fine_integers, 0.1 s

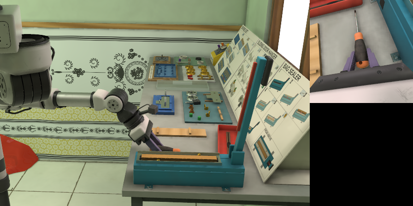R 627 131 836, 60 -24 -76, -36 -93 1, 33. Base. Camera 311 -921 1423, 25 90 -36, 96 -27 1
62732,13125,83586,27825,-5192,10200,3298,0,0,0

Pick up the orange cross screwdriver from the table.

62772,13028,85702,27897,-5083,10061,2365,1,0,0
